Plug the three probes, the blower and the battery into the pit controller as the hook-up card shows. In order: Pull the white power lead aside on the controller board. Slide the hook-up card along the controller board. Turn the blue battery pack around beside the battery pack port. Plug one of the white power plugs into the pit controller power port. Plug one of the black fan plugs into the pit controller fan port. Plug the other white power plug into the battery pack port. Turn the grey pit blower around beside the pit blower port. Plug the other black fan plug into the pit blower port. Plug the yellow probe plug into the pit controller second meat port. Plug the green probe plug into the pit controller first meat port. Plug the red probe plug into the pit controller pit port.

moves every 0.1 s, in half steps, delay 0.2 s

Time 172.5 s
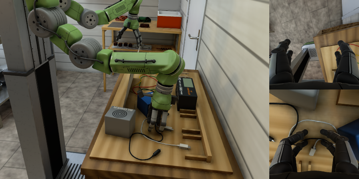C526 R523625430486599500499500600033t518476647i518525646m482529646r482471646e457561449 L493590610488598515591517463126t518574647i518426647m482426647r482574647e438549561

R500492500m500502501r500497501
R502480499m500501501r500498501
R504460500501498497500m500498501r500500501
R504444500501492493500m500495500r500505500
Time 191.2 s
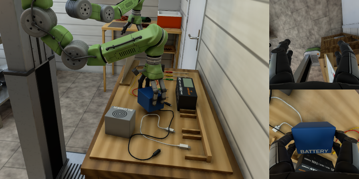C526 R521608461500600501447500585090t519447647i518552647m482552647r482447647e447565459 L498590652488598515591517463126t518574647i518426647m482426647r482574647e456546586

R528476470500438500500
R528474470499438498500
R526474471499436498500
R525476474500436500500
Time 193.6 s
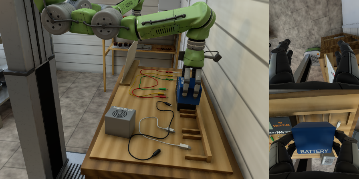C526 R554590438499600500488500401090t519447647i518552647m482552647r482447647e478535449 L498590652488598515591517463126t518574647i518426647m482426647r482574647e456546586

R510548497
R508546498
R506536499
R504524498
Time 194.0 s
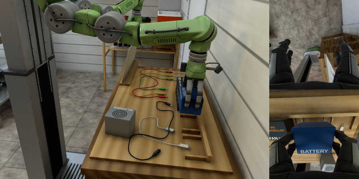C526 R557601438499600500488500401090t519447647i518552647m482552647r482447647e481538449 L498590652488598515591517463126t518574647i518426647m482426647r482574647e456546586

R502508499
hold
hold
R495494498
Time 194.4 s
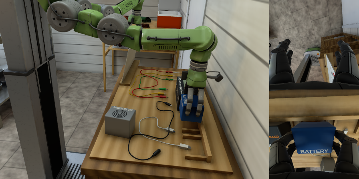C526 R558607438499600500488500401090t519447647i518552647m482552647r482447647e482539449 L498590652488598515591517463126t518574647i518426647m482426647r482574647e456546586

hold
hold
hold
hold
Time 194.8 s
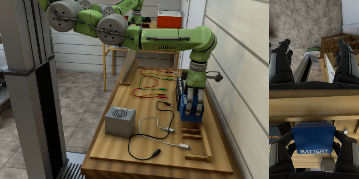C526 R558606438499600500488500401090t519447647i518552647m482552647r482447647e481539449 L498590652488598515591517463126t518574647i518426647m482426647r482574647e456546586

hold
hold
R496492500
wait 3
R496502500
R496512500
R494522501
R495524503
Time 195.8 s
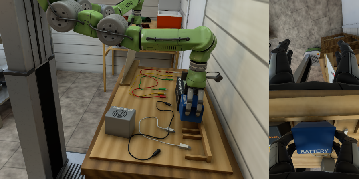C526 R558608438499600500488500401090t519447647i518552647m482552647r482447647e481540449 L498590652488598515591517463126t518574647i518426647m482426647r482574647e456546586

R495520503501500497500
R496514500
R495514498
R497514499
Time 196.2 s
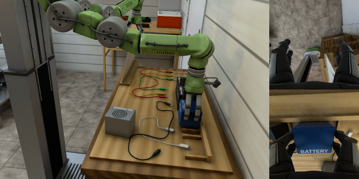C526 R557614438500600500488500401090t519447647i518552647m482552647r482447647e481542449 L498590652488598515591517463126t518574647i518426647m482426647r482574647e456546586

R497512499
R501506497
R502504499
R504500498
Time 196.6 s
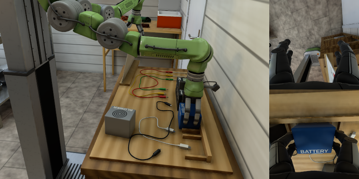C526 R557617438500600500488500401090t519447647i518552647m482552647r482447647e481543449 L498590652488598515591517463126t518574647i518426647m482426647r482574647e456546586

hold
hold
hold
R502500499t500521499i500466497m500466497r500534497
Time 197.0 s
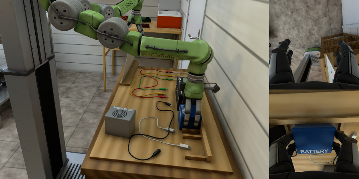C526 R558618438500600500488500401090t519447647i518552647m482552647r482447647e482542449 L498590652488598515591517463126t518574647i518426647m482426647r482574647e456546586

Rt500516501i500472499m500472499r500528499
Rt500504503i500488503m500488503r500512503
Rt500489502i500505503m500504503r500496503
Rt500482500i500520500m500520500r500480500
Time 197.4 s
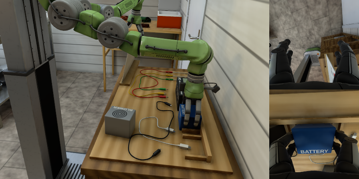C526 R558618438500600500488500401091t518446648i518553647m482553647r482447647e482542449 L498590652488598515591516463126t518574647i518426647m482426647r482574647e456546586

Rt500483498i500520498m500519498
Rm500515497r500485497
Rt500496498
Rt500498499r500498499
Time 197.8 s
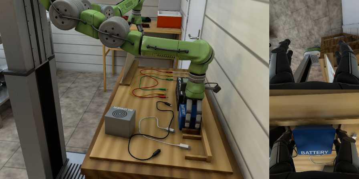C526 R559618438500600500488500401126t518428647i518572647m482571647r482428647e483542449 L499591652488598515591517463126t518574647i518426647m482426647r482574647e456546586

R493496499t500504500i500498500m500498500r500502500
R495486498t500513500i500492500m500492500r500508500
R497474499i500488500m500488500r500512500
R499456498t500510500i500489500m500489500r500511500
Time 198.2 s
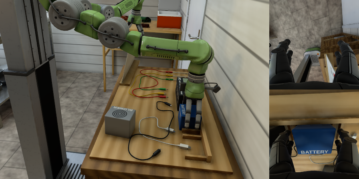C526 R558617438500600500488500401122t518432647i518570647m482570647r482429647e482542449 L498590652488598515591517463126t518574647i518426647m482426647r482574647e456546586

R496444497500504500500t500506500i500490500m500490500r500511500
R493448495500516500500t500504500i500489500m500489500r500511500
R487466493501530502500t500504500i500489500m500489500r500511500
R485482488501548502500t500505500i500489500m500489500r500511500
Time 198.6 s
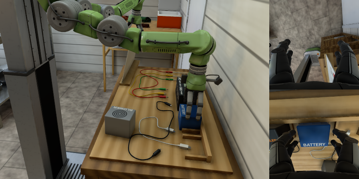C526 R558607438501600500483500401097t518443647i518556647m482556647r482444647e481540449 L498590652488598515591517463126t518574647i518426647m482426647r482574647e456546586

R481492485500562500500t500507499i500489496m500489496r500511496
R479498484500572500500t500508499i500489492m500489492r500511492
R474498484500578500500t500508500i500488487m500488487r500512487
R472498485500578500500t500508496i500488487m500488487r500512487
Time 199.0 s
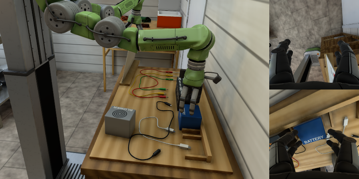C526 R555605435500600500445500416075t518451646i518541644m482541644r482459643e478543448 L498590652488598515591517463126t518574647i518426647m482426647r482574647e456546586

R470498486500578500500t500509493i500489491m500489491r500511491
R471496488501578502500t500509490i500490496m500490496r500510496
R471496488501578502500t500512488i500491499m500491499r500510499
R470498490498578501500t500510491i500495500m500495500r500505500
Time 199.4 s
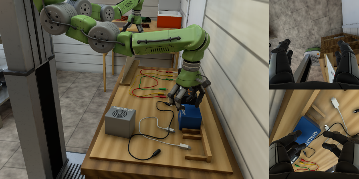C526 R550605433500600500409500458050t518462640i518528631m482528631r482472631e473547447 L498590652488598515591517463126t518574647i518426647m482426647r482574647e456546586

R470500493498578501500t500508495i500495500m500495500r500505500
R470498495500580500500t500506498i500496500m500496500r500504500
R470496495503580501500t500505500r500503500
R470496497501578502500t500506500
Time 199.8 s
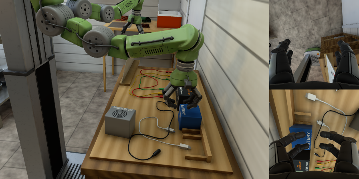C526 R544604431500600500401500514031t518473631i518521631m482521631r482479631e469551448 L498590652488598515591517463126t518574647i518426647m482426647r482574647e456546586

R470498499500578500500t500503499i500498499m500498499r500502499
R473500500500576500500t500505498i500494497m500494497r500507497
R473502500500576500500t500503500i500500499m500500499r500501500
R475508499499576503500t500503500i500497499m500497499r500503499
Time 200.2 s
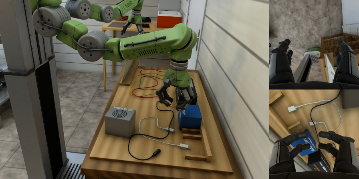C526 R538604431501600500423500564023t518479630i518518630m482518630r482483630e464555448 L498590652488598515591517463126t518574647i518426647m482426647r482574647e456546586

R477516498499576503500t500501501i500503502m500503502r500496502
R480524496499576503500r500497501
R479530495499576503500
R481534494501578502500i500501500
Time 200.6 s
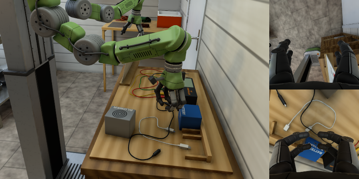C526 R534607431499600500468500595020t518481631i518518630m482518630r482482630e461559448 L498590652488598515591517463126t518574647i518426647m482426647r482574647e456546586

R483534493501578502500
R486532494501574502500
R487528496501566502500
R491520496501550502500
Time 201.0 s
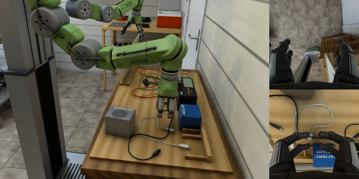C526 R531614430497600501522500598021t518481631i518519630m482519631r482481631e458563448 L498590652488598515591517463126t518574647i518426647m482426647r482574647e456546586

R494512496500532500500
R496506497500516500500
hold
hold
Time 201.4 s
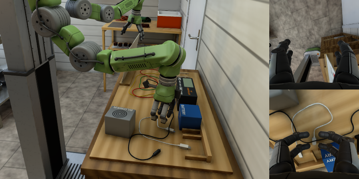C526 R530618430497600502546500589021t518481631i518519630m482519631r482481631e457565448 L498590652488598515591517463126t518574647i518426647m482426647r482574647e456546586

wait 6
R497510499501500502500
R497520499502500504500
R498530501504502507500
R498536501504504507500
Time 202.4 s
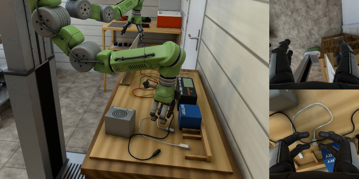C526 R530619430496600502546500589021t518481631i518519630m482519631r482481631e458565448 L498590652488598515591517463126t518574647i518426647m482426647r482574647e456546586

R497536499503502505500
R497532499
R497522499
R499514498499500498500
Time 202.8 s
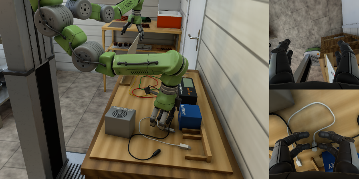C526 R530626430491600505548500588021t518481631i518519630m482519631r482481631e460564447 L498590652488598515591517463126t518574647i518426647m482426647r482574647e456546586

R504508496497500495500
R508504494496500493500
R510502493496500493500
R508502494496500493500
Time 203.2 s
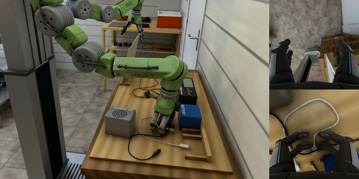C526 R530629430493600503548500588021t518481631i518519630m482519631r482481631e460565447 L498590652488598515591517463126t518574647i518426647m482426647r482574647e456546586

hold
hold
hold
Rm500501500
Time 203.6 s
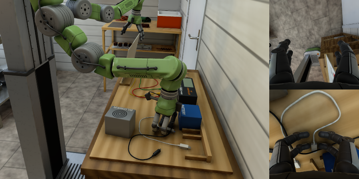C526 R532630429497600501548500588021t518481631i518519630m482518631r482481630e459565448 L498590652488598515591517463126t518574647i518426647m482426647r482574647e456546586

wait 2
Rt500505500i500495500m500495500r500505500
hold
Ri500495500r500505500
Rt500503500i500495500m500495500r500505500
Rt500503500i500495500m500501500r500499500
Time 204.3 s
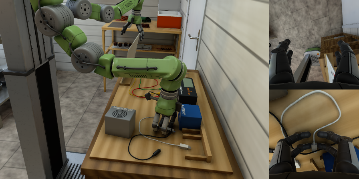C526 R532630429497600501548500588012t518486631i518514630m482515631r482485631e459565448 L498590652488598515591517463126t518574647i518426647m482426647r482574647e456546586

Rt500503500i500495500m500501500r500499500
Rt500504500i500495500
Rt500504500i500495500
Rt500504500i500495500
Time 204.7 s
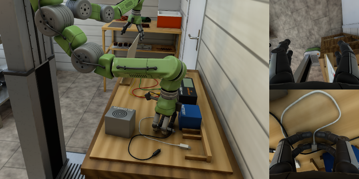C526 R532630429497600501548500588003t518489631i518509631m482516631r482485631e459565448 L498590652488598515591517463126t518574647i518426647m482426647r482574647e456546586

Rt500504500i500495500
Rt500504500i500494500
Rt500505499i500494499
Rt500503497i500495496m500496498r500504498
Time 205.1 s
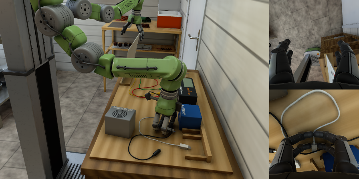C526 R532630429497600501548500588000t518492632i518506632m482516631r482484631e459565448 L498590652488598515591517463126t518574647i518426647m482426647r482574647e456546586

Rt500508493i500487490m500488494r500513494
Rt500513489i500479483m500481488r500520488
Rt500515488i500477482m500479487r500520487
Rt500515489
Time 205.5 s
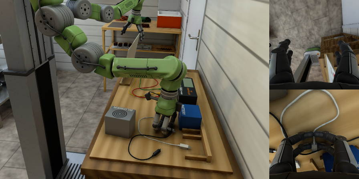C526 R532630429497600502548500588000t518493631i518506632m482514630r482487630e459565448 L498590652488598515591517463126t518574647i518426647m482426647r482574647e456546586

hold
Rm500480488
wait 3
R492498502
R481498507
R471496513
R462496519
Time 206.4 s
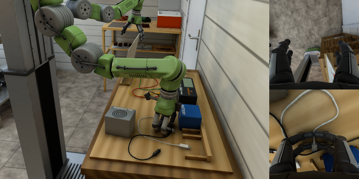C526 R531630429497600501548500588000t518493631i518506632m482514630r482487630e458566448 L498590652488598515591517463126t518574647i518426647m482426647r482574647e456546586

R461490520
R468480516
R482470513500498500500
R496464515500494500500
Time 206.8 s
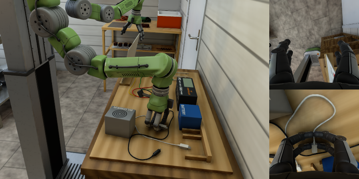C526 R524627433497600501548500588000t518493631i518506632m482514630r482487630e450569451 L498590652488598515591517463126t518574647i518426647m482426647r482574647e456546586

R509470531501490502500
R520482557501484502500
R525494581501476502500
R529498597501470502500
